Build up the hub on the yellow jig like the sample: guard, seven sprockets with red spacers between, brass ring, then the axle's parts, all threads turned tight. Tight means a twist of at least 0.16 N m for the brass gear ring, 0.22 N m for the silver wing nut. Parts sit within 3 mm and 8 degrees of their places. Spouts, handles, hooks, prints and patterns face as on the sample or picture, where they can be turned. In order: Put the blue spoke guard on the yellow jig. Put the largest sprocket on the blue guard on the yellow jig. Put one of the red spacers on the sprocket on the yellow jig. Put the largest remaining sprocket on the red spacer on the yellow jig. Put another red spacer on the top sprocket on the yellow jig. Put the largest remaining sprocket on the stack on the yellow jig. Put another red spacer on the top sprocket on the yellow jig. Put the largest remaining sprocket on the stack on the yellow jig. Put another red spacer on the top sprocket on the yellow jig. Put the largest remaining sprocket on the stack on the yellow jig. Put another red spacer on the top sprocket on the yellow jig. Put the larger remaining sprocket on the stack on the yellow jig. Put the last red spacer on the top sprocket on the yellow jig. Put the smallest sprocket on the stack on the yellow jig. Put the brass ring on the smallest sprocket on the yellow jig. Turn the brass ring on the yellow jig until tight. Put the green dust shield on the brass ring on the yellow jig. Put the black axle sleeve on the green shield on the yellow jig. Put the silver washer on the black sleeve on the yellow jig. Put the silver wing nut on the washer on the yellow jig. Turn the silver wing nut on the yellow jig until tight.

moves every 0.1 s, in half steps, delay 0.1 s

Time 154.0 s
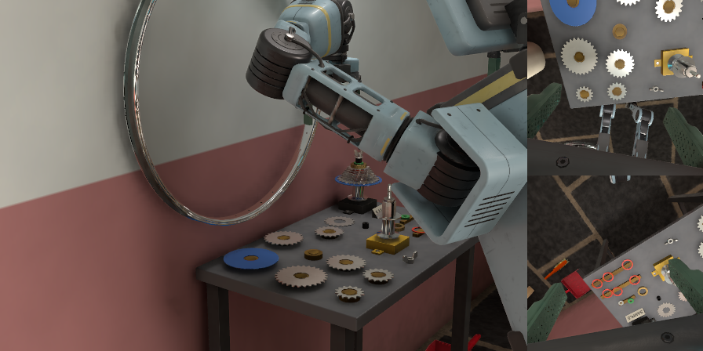C516 R630560626500600500415500448110e697532652 L532575620500600500585500553110e503536551

hold
B502498505
B508493518
B515487535
B522482551
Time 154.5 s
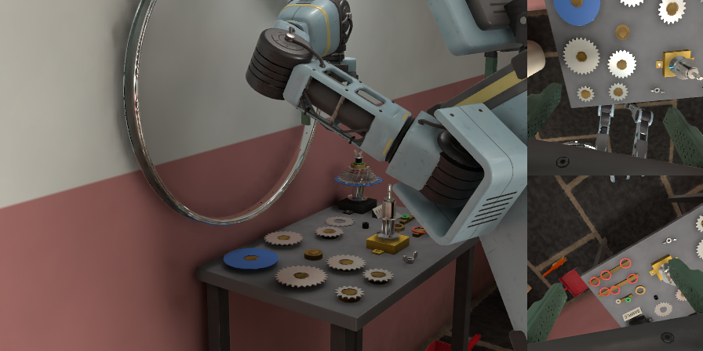C516 R626559629500600500417500444110e692532659 L528574618500600500582500557110e503536548

B527479562
B529477566
B529477566
B526479560
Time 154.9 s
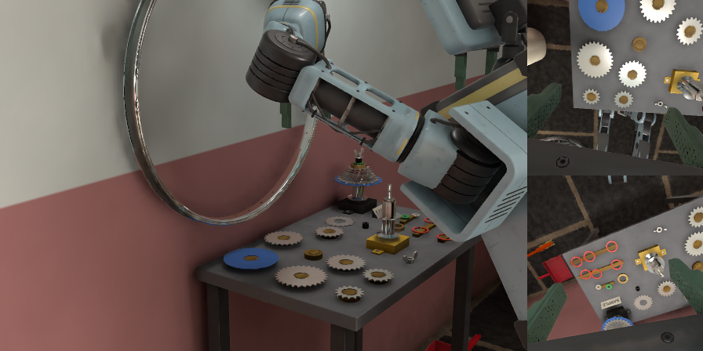C516 R612560640500600500428500431110e674532678 L516575614500600500572500570110e503536541

B521483549
B514489533
B507495516
hold
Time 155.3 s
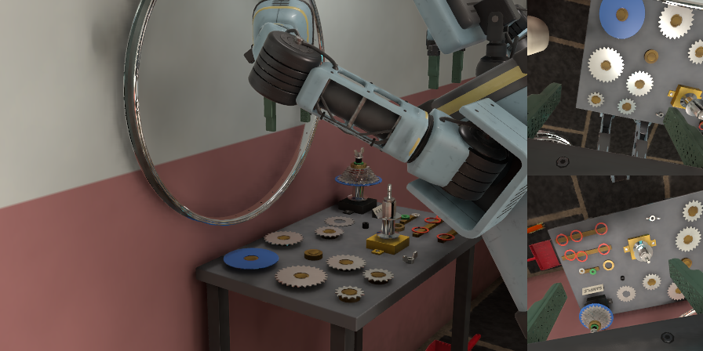C516 R599560648501600500438500422110e653532694 L508575609501600500562500579110e505536533

hold
hold
hold
hold
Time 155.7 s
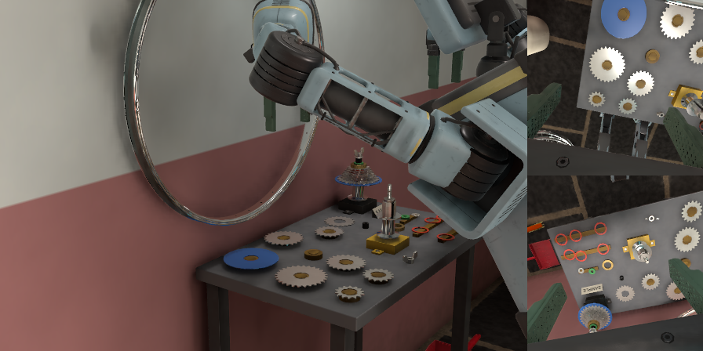C516 R599560647500600500438500422110e653532695 L508575608500600500562500579110e505536533

R489514505501500502460 L496508500500500500460
R475530509501500502460 L493518500501500502460
R457550515502500503460 L486530500504500502460
R443566522502500506460 L479540501505500504460
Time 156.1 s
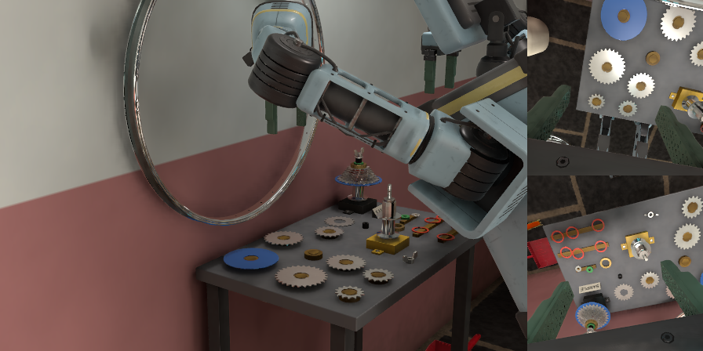C516 R594566649499600501438500422080e650535696 L507578608499600501562499579077e504538532

R433576521503500508460 L475552502505500504460
R429580519503500508460 L473558503505500504460
R426578514503500508460e458528505 L471562502505500504460
R423576509503500508463e453526501 L471564502506500506466
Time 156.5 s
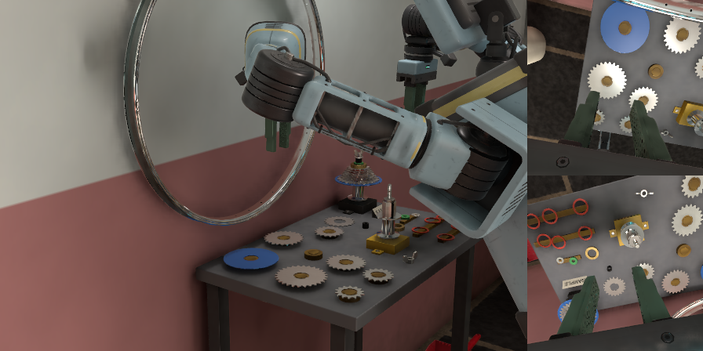C516 R581581653495600502438498422030e644541698 L501589609497600504562499579027e501542530

R422576504503500508500e446528497 L471564502506500506500
R419576499503500508500e442530494 L471564502506500506500e490526485
R417572496504500510500e439528489 L471564502506500506500e491524486
R416570491504500510500 L471564502506500506500
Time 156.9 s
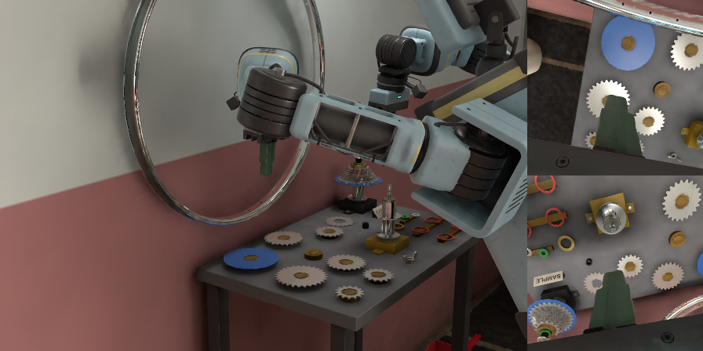C516 R562599654489599505438497422000e629548697 L494604609492599509562498579000e499550527

R416570487503500508500 L471564502506500506500
R414568484503500508500 L471564502506502506500
R413566482504500510500 L471564502506502506500
R413566482504500510500 L471564502506500506500
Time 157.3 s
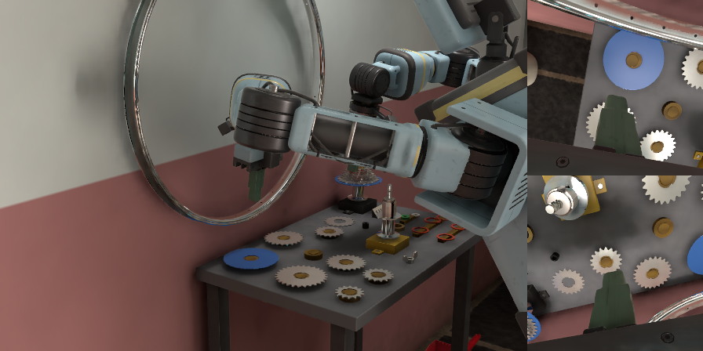C516 R544614651484598507438496422000e614556692 L488619610488598513563497578000e497557526

R414566484503500508500e437532464 L471562502508500505500
R414568484503500508500 L471562502508500505500
R414566484503500508500 L471564502506500506500e494524499
R416568483503500508500 L471564502506500506500
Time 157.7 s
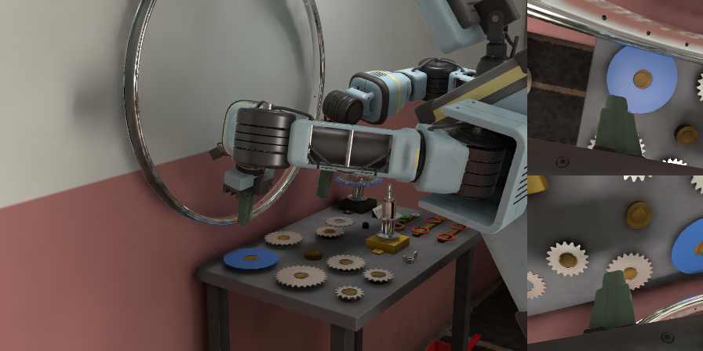C516 R527627648480597509438495421000e604562686 L482631610485597517563496578000e496563525

R414566484504500510500 L472560504506500506500
R413564482504500510500e449542442 L472558504506500506500
R417562481503500508500e450542437 L475552502506500506500
R424556484503500508500e458540437 L481542500505500504500
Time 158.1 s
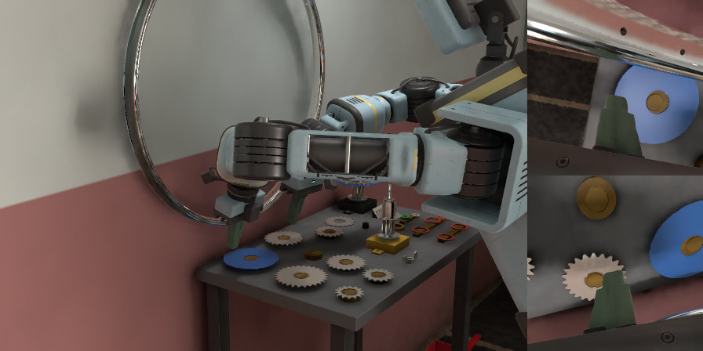C516 R507643644474596511439493421000e589574671 L475645611480596522563495578000e495570525

R443544489502500506500 L487530501
R462526493500502504500 L492518503501500502500
R480514498 L496508500501500502500
hold
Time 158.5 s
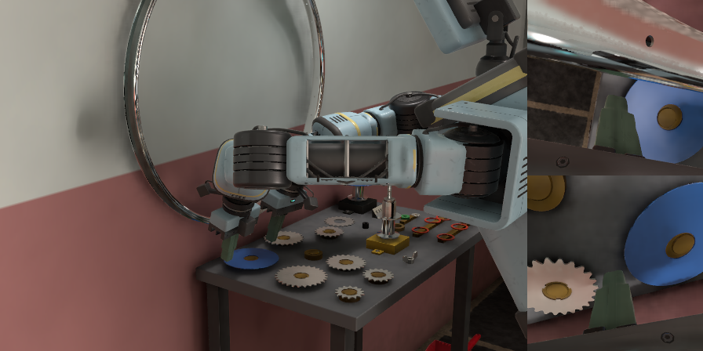C516 R499650642472595512439492421000e584579663 L473650611479595523563495577000e495572526

R498498501501500502500
R500498500
R500500500 L500502500
R500510500501500502500 L502512499501500502500
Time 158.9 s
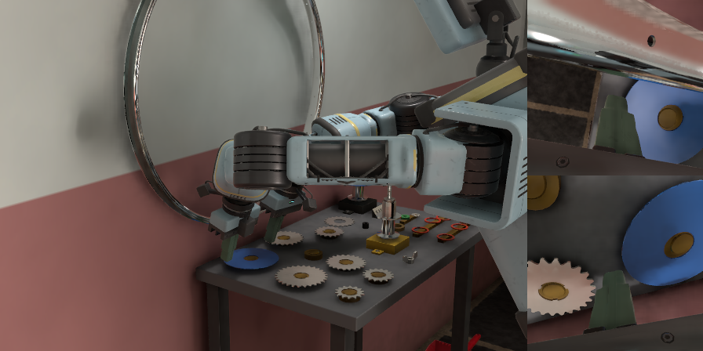C516 R498650642471595513439492421000e584580663 L473650611479595523563495577000e495572526

R501520502502498503500 L502524496
R500526500 L501528497
R499524498 L500526500
R498516497 L502516503
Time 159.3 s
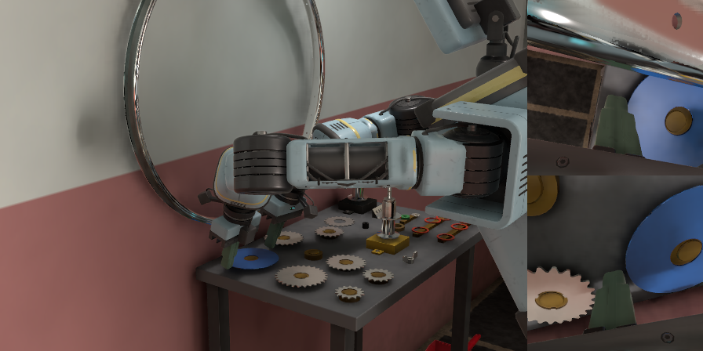C516 R498655642469594513440492421000e584583662 L474655610478595524563495577000e495575526

R498506497 L505508504
R496502493 L504502507
R495500492 L505500508
R495500492 L505500508
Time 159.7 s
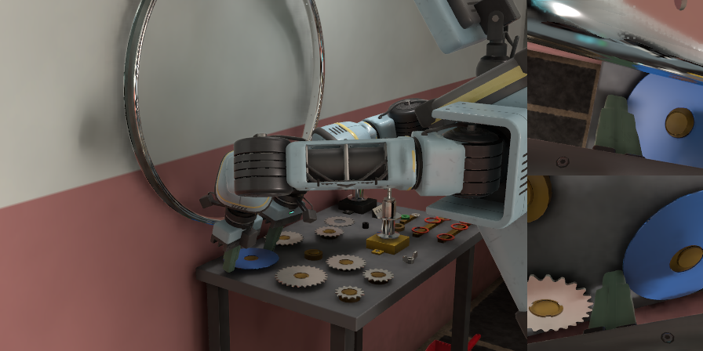C516 R498656641470594514439492421000e583584661 L474656611478595523563495578000e495576527

R494498490500500500500 L508496509
R496484490 L511482510
R502464492 L515464512
R521448496 L534450516
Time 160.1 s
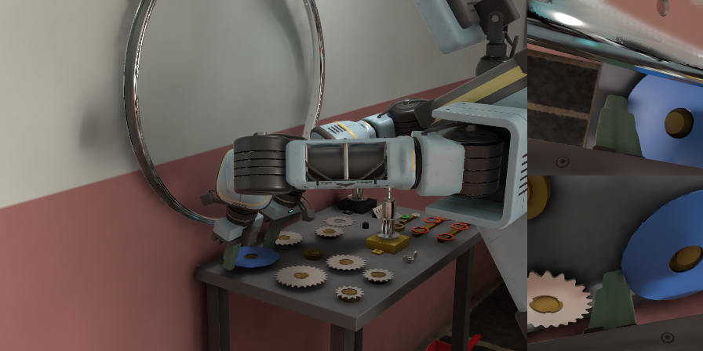C516 R498654641471594515439494421000e583583660 L475654612477595522562496578000e495575528

R542442502e525450551 L553444521
R558442509 L571442526
R569444511 L582442528
R571446512 L585446529e504462526
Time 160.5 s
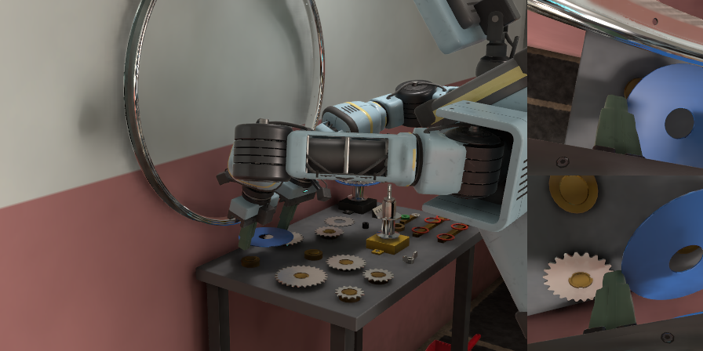C516 R510641645470594515439494421000e591572674 L487641615477595522562497578000e495568529

R572444513 L585446529e506462532
R572444513 L585444529
R572444513 L584446527
R572446513 L584446527
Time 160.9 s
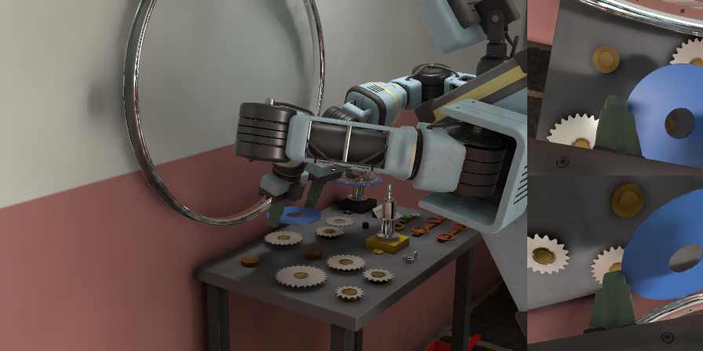C516 R524631649470594515439493421000e600565683 L501631619477595523562496578000e496562533

R572446513 L584446527502500499500
R575448514e566462536 L586448528
R576452516 L589452529
R579458516 L589458529
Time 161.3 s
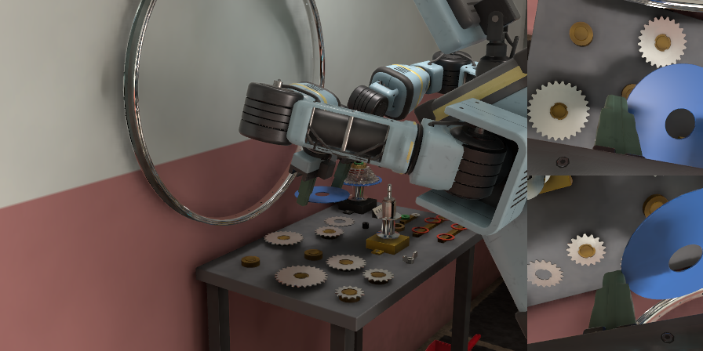C516 R543619654470594515439493421000e618556694 L520619625477595522562497578000e500554544

R582466517 L592466529e526468557
R586474519 L595474530
R587482521 L596482532
R587490521e590498523 L598490531
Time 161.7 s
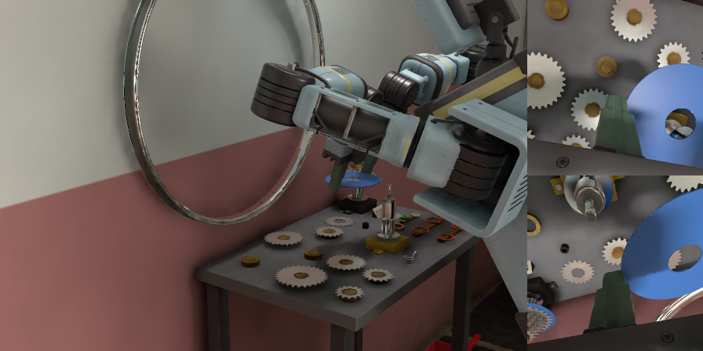C516 R559613658470594515439493421000e631554700 L537614629477595523562496578000e504549553

R587500521 L595498530
R577512517 L584512527
R562526513 L569526523
R534540505 L540538515
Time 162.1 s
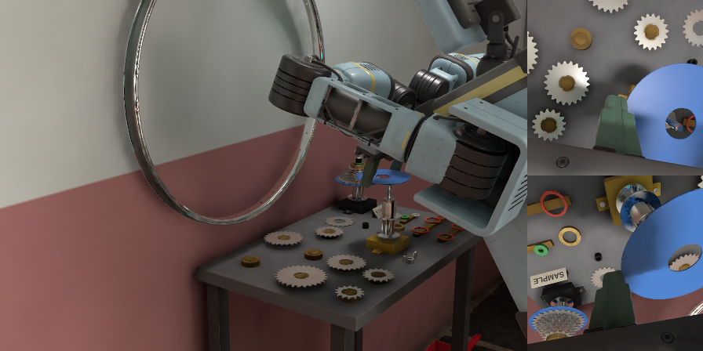C516 R577615663470594514439493421000e650556704 L555615634477595523562496578000e512548567

R509548499 L517546508
R497546495 L505546504
R496536493e492514503 L503538505
R498520494e492502498 L505520504
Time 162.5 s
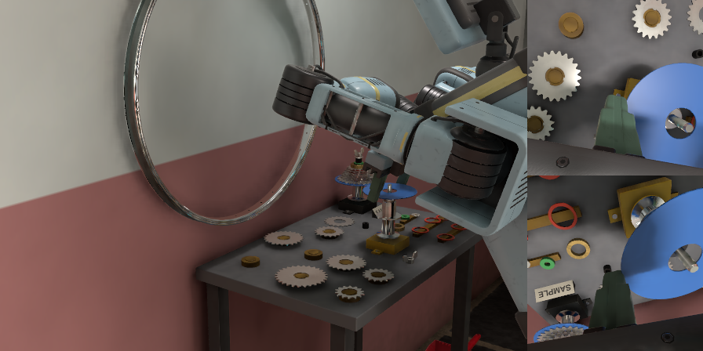C516 R580624664470594514439493421000e655562705 L557625635477595523562496578000e514552573

Re497498499
hold
R497500495
hold
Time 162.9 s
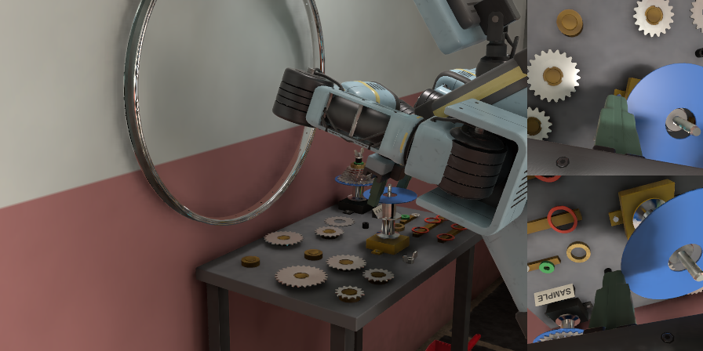C516 R580626664470594515439493421000e654562705 L558626635477595523562496578000e514554573

hold
R495504496 L503502505500502500500
R495508496496498505500 L503506505498502501500
R495510496 L503508505
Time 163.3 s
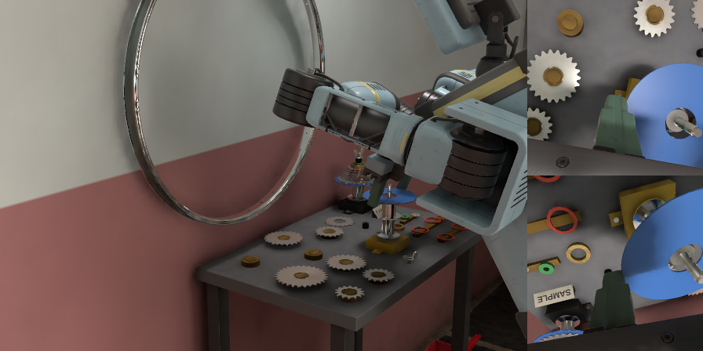C516 R580627664470594514439493421000e654562705 L557627635477595522563497578000e514554573

R497510495497500502500 L503508505
R497510495 L503508505502500499500
R497510495 L503508505
R497510495 L505508504
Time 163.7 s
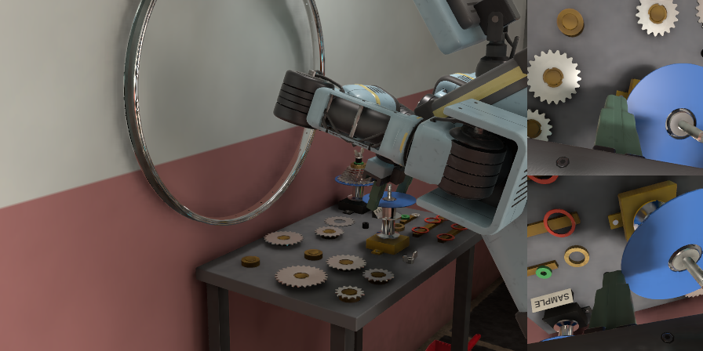C516 R580629664469594513439491421000e655564705 L557629635476595521562498578000e515555574

R497512495 L505512504
R497520495 L505520504
R497528495 L503528505e502512506
R497532495 L503530505e502512506
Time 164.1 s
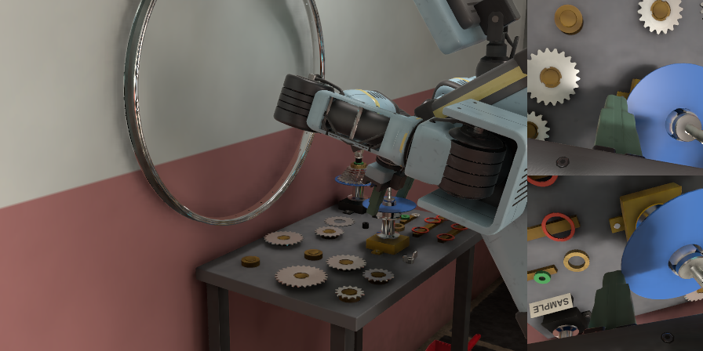C516 R580633664469594513439491421000e654567706 L557633635476595521563498578000e515557575

R497530495 L505528504
R497520495 L505520504
R498510497 L504510502
R502502503 L498502497
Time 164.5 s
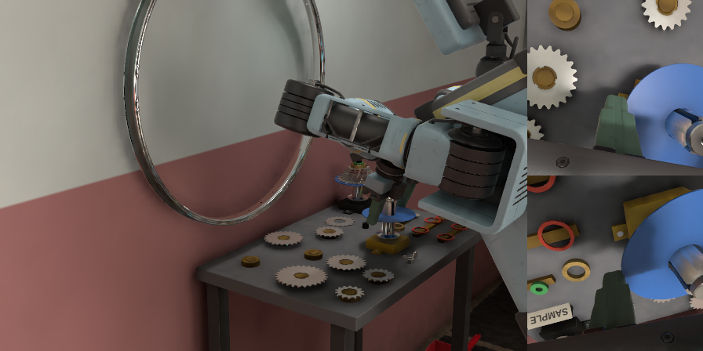C516 R580638664469594513439491421000e653569706 L557638635476595521562498578000e515560576

R508496509 L492498488
R508480509 L489486486500502500500
R503460505 L487478482499506498500
R501434502 L475488464497514495500
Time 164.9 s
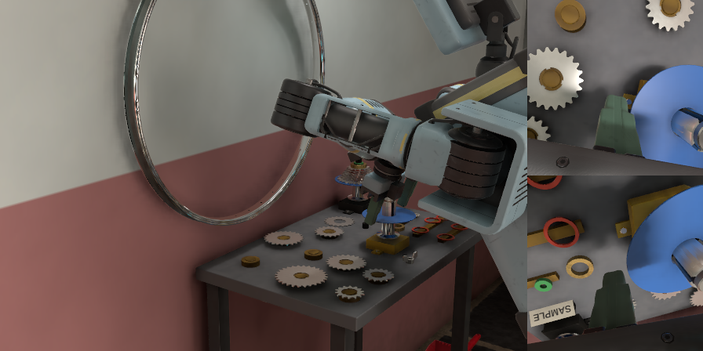C516 R581634665468594513440490421000e657568706 L555635633477595522564497576000e512558572

R496418498500496500500e507452493 L456504442494522494500
R475422483501478497500 L448518429491528494500
R451438465501458494500 L445526424491528494540e455506407
R428476451499440491500 L443530425491528494540e459508403
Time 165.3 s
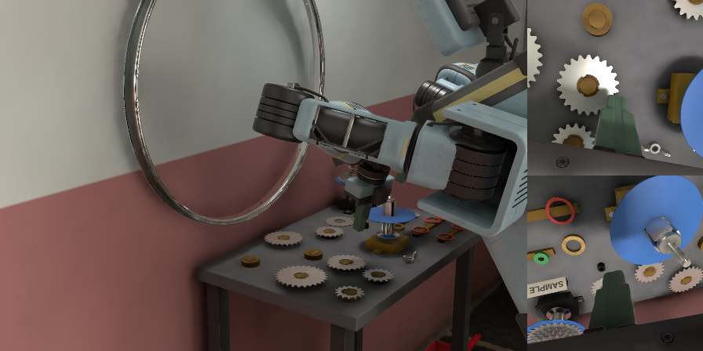C516 R577619663468594509449491415000e657560705 L546638620485597521576498565000e505559560

R416508442501426490540 L443530425490530495540e468510402
R411528438501418490540 L445532424490530495538e475512405
R413528437504416491540 L444530422490530495500e483512406
R414528439505418492538 L443526425490530495500e489506405
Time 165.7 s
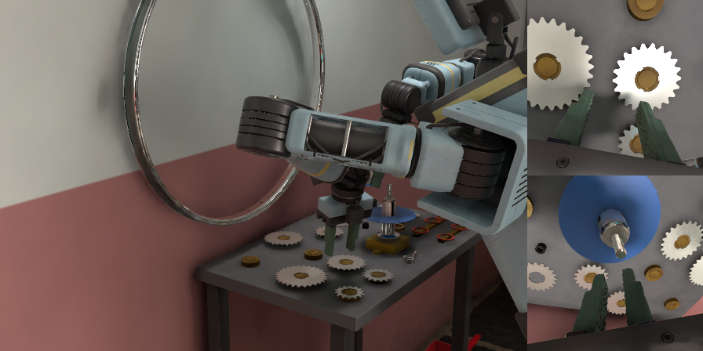C516 R557621649477597492508494401032e630558700 L532645602493598516590499545056e496561533

R417538437506416494500 L444530422488530496500e494512412
R419544440507416493500 L447528427489528498500e499512420
R420544442508416495500 L451522438493524500500e503504434
R426554443510416496500 L463518453493518500500
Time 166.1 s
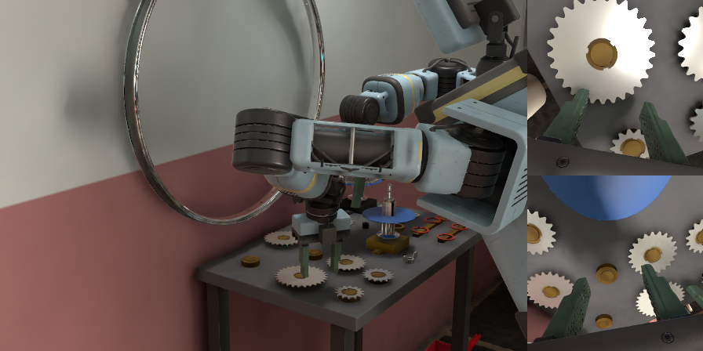C516 R539630636491599486565495424056e606565688 L521651586498600509597499525056e496564516

R425554446509416499500 L475510468496512500500
R426560447509418499500 L489508486496506500500
R426560447510418501500
R430558450511420502500 L500500500
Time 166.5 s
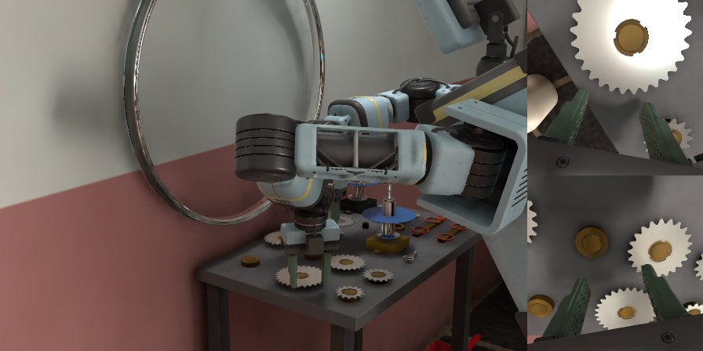C516 R525641625500599488595496468056e592573675 L517653582499600507598500520056e496564512

R436552455509428504500e451532403
R450540466508446505500
R466526479505464504500
R482514495502482503500
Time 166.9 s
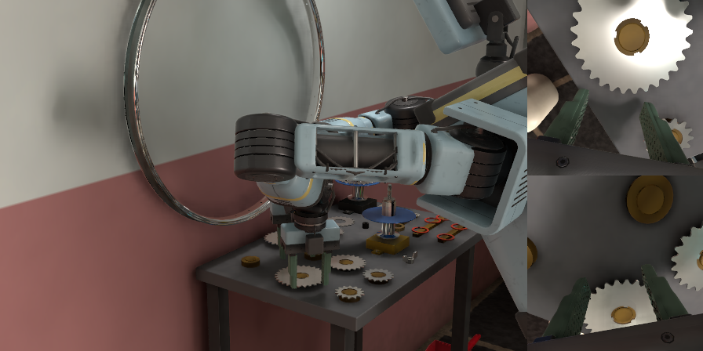C516 R512651616503600494598498517056e579581651 L517653582499600506598500520056e496564512

R496504500501494502500
R499500503
hold
hold
R500504496498500501500 L499504506503500501500
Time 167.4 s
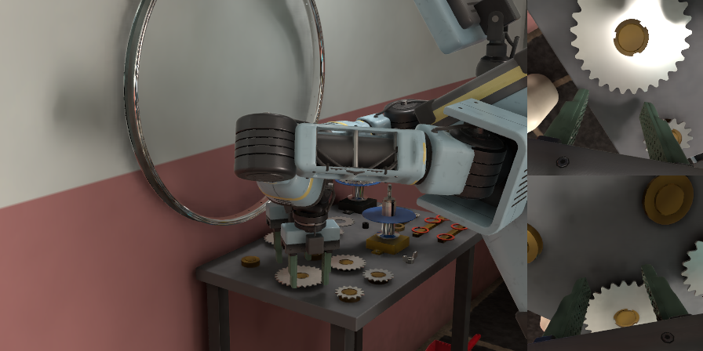C516 R512652616502600495598499520056e579582651 L517653582499600506598500520056e496564512

R502510492 L498510511
R501514494498500501500 L499514510
R501516497 L499514506
R502512499 L499510503
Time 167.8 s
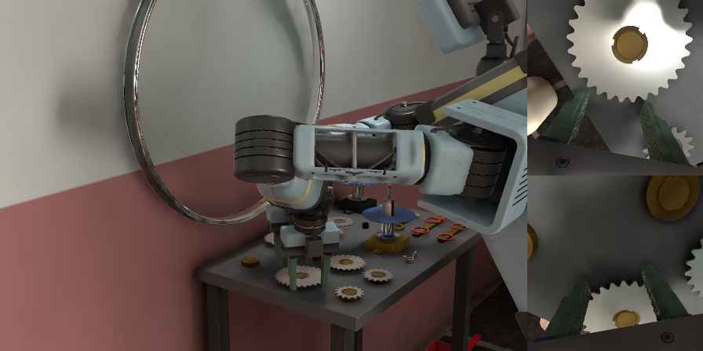C516 R512655615502600494598500520056e579584651 L517655584498600508598500520056e496565514

R501506494 L499506503
R500502493 L500502507
R501500490 L498500511
R503500486 L497500514
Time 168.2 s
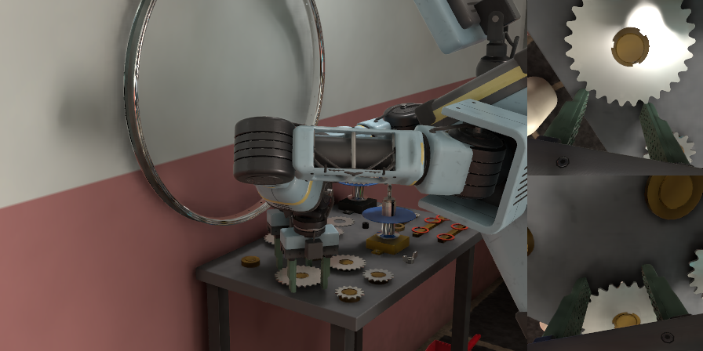C516 R512656614502600494598500520056e579584650 L517656584499600507598500520056e496566515

R504498483 L495496515503502501500
R505484482497500499500 L498482515
R509466485 L500464519
R524448497494504499500e511464536 L514444529504504502500
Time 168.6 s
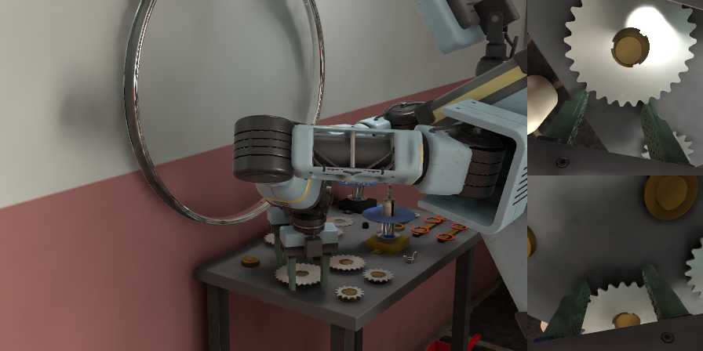C516 R512652615501600496598500519057e579582651 L517653585499600506598500520056e496564516

R540440510493506500500 L527436542504508502500e503458531
R554438525491510501500 L537432555504512502500e505456549
R560438531491510501500 L543432560502514503500
R564438533490510499500 L546432561501514502500
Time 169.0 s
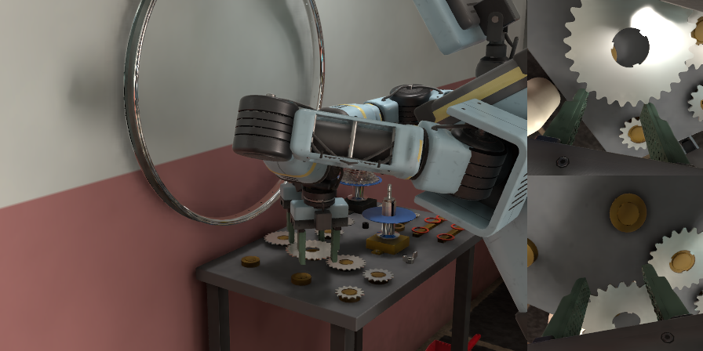C516 R521641621500600495599501513057e583575662 L524642592499600505599501513057e496558522

R565440532492512498500 L547434560501514502500
R565438535493512500500 L547434563504514502500
R565438535493510500500e560462561 L547434563504514502500e522456562
R565440535492510498500 L549436562502512503500
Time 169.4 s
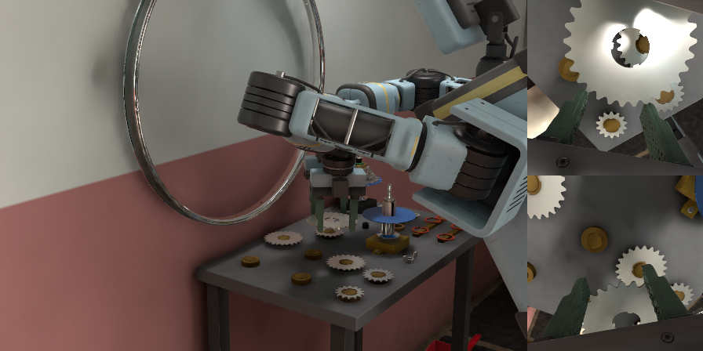C516 R534628632498600493600502503057e595567679 L534628602498600502600502504057e499551535

R566444536493510500500 L550438563502512503500
R568450540491512501500 L553446568503514501500
R572458542491512501500 L556454569503514501500
R574468546493510500500e587484547 L560464573504514502500e541478576
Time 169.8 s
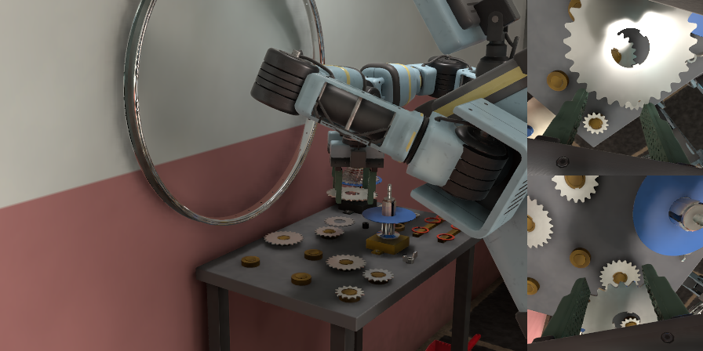C516 R549616644496599490600503492057e615560693 L547616615497600500600503493057e507542553

R576478549493510500500e591488542 L563472576504514502500e548480579
R578488548493512500500e596500539 L564484575504514502500e550490579
R576496549493510500500e595510534 L564494575504512502500e552498578
R567510543494508502500e588516527 L558508570503510501500
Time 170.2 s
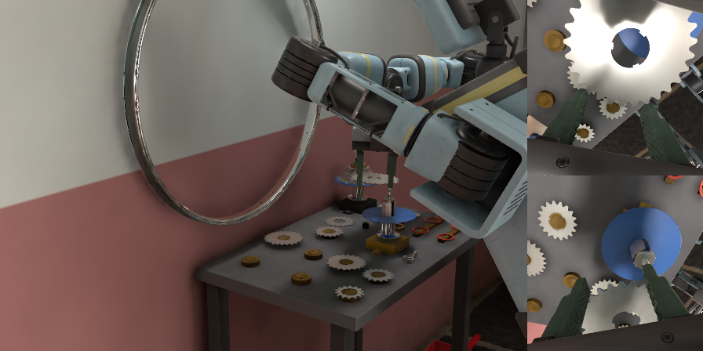C516 R564614655494599489599504484057e630559700 L559612627496600499599504484057e514540565

R553526531494506502500 L546522558503510501500
R531540511494504499500 L526536538
R508546495 L508544521
R499544487496498500500 L500544512
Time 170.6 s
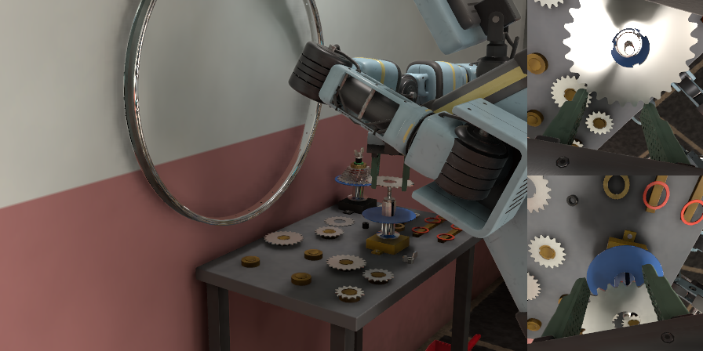C516 R573620663493599488598504478057e645563705 L567618635495600497598504479057e522543577

R499538487 L500534512
R501522487 L503520512
hold
L500498512
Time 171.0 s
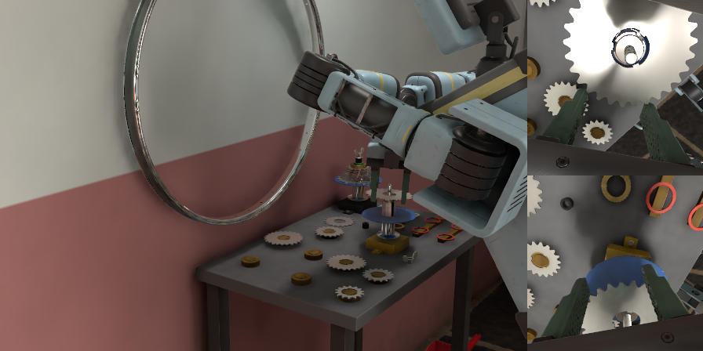C516 R573627663493599488598505478057e645567705 L567625635495600498598504479057e522548579

hold
R499500487
R499504484491500501500 L499498510502502499500
R501510483488502500500 L498502508499504498500
R501512483490500499500 L501506509500502500500
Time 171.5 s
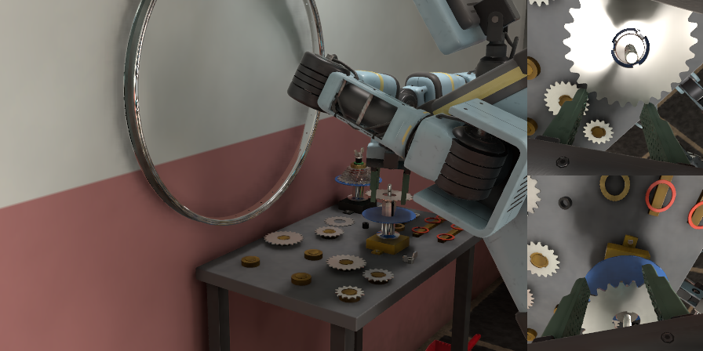C516 R573627663493599486597504477057e645567705 L567625634495600496597504478057e522548580

R500512486 L502510511
R499510487 L500508512504500500500
R499508487 L500506512
R498504485 L499502510
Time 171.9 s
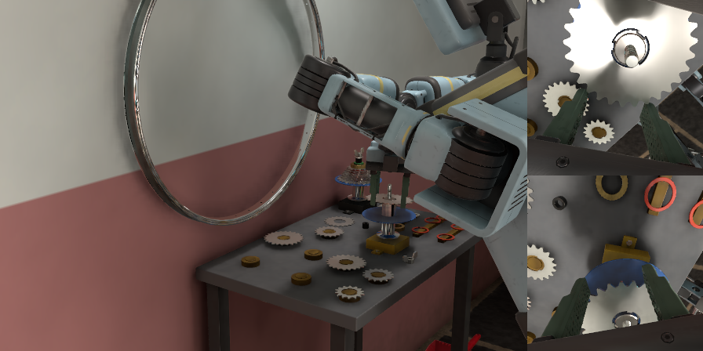C516 R573630663493599485597503476057e646569705 L566627634495600494597504477057e522550581

R496500483 L498500508
R495500482e489494498 L497498507
R495500482496498500500 L497500507506500498500e498496497
R496500483501498497500 L498506508511500495500e493498493
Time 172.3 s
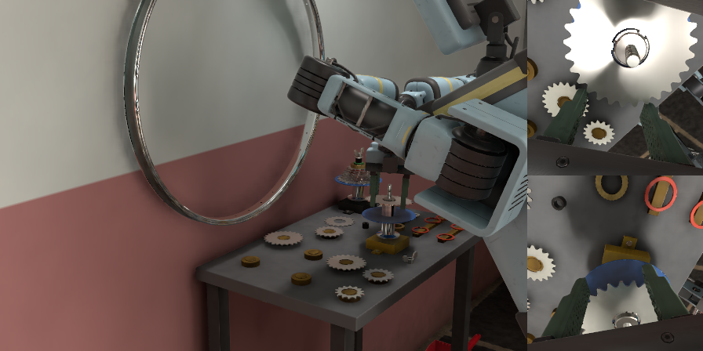C516 R573631662493599485597503476057e645569705 L566628634495600495597503477057e522550580

R498500485504498495500 L499510510515500493500
R498500485502498496500
hold
L499498510
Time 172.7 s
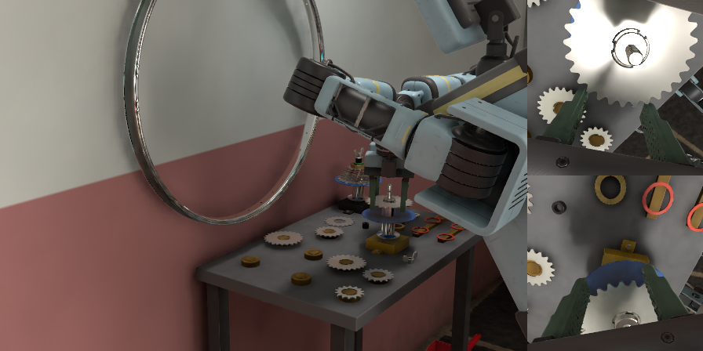C516 R573630662497599490597501476057e642567704 L566629634498600499597501477057e520550578

hold
R498502485 L499500510506498498500
R498510485497498499500 L502512511508498495500
R499520487498498497500 L502524511509500492500
R499526487 L500526512
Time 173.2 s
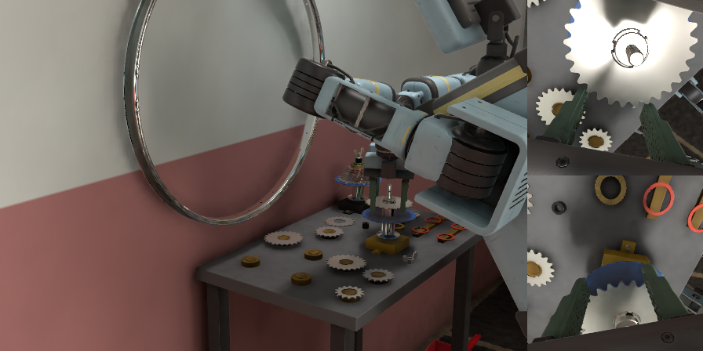C516 R573631662497600491597500477057e642567704 L567631634500600501597501477057e519551578

R499526487 L502524511
R499518487497498502500 L502516511
R498510489497498502513 L501506509506498498513
R499504498 L498500501
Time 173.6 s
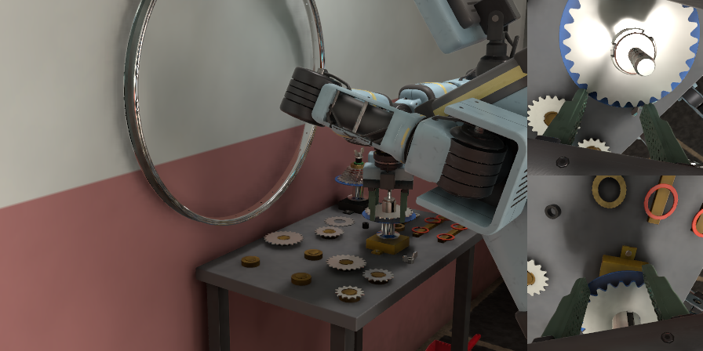C516 R573637662499600491597499477057e640570704 L567636634501600502597499477057e518555578

R504498510 L496496493
R510486515 L492484491502496499500
R517478513500500500500 L483472504504490500500
R540486515502500499500 L457474522511472498500e486480474
